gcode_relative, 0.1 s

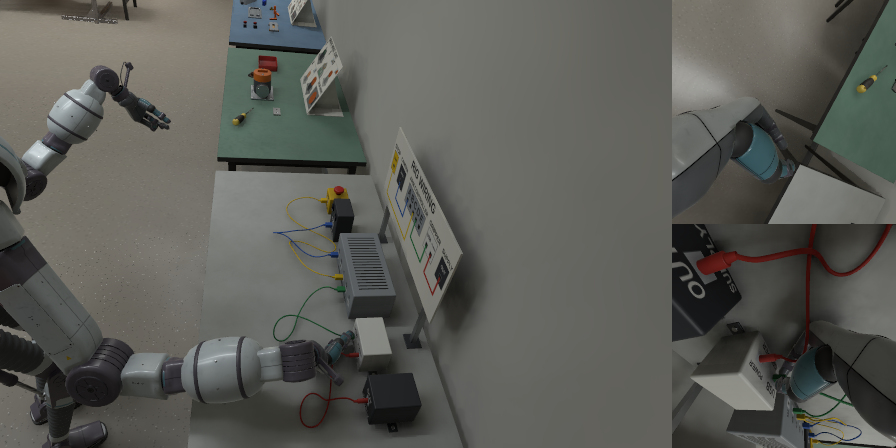R 740 -658 843, 96 25 -7, -11 11 -99, 0, tips 23 47 153, 24 70 155, 8 56 78. L 667 432 967, 68 -64 -37, 0 -50 86, 10, tips 22 -36 153, 23 -80 155, 9 -54 93. Base. Camera 169 -1133 1885, 52 55 -65, 79 -60 14

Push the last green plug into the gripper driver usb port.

T2 G91 G1 X0.0 Y0.0 Z0.0 A0.0 B0.0 C0.0 S10.5
